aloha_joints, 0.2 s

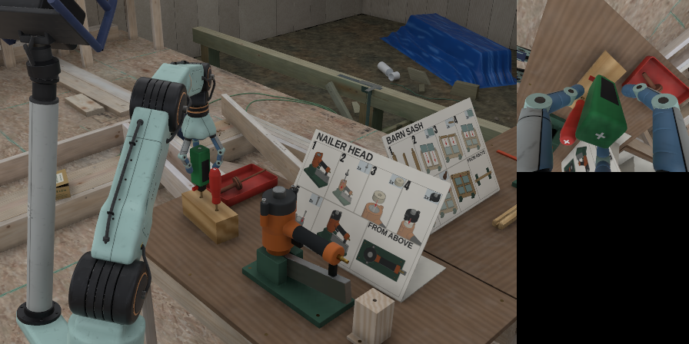R joints -44 33 65 -8 74 38, 427 407 178, 0 0 -100, 99 15 0, 64, tips 0 -39 146, 34 20 146, -35 20 147. Torso joints 152. Base. Camera -374 -888 971, 54 70 -48, 79 -61 -1
[-0.774, 0.578, 1.141, -0.147, 1.284, 0.656, 0.45, 0.000, -0.039, 0.146, 0.034, 0.020, 0.146, -0.035, 0.020, 0.147, 0.152, 0.000, 0.000, 0.000]

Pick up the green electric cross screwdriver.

[-0.771, 0.584, 1.168, -0.148, 1.249, 0.659, 0.45, 0.000, -0.040, 0.147, 0.034, 0.020, 0.147, -0.035, 0.020, 0.147, 0.152, 0.000, 0.000, 0.000]
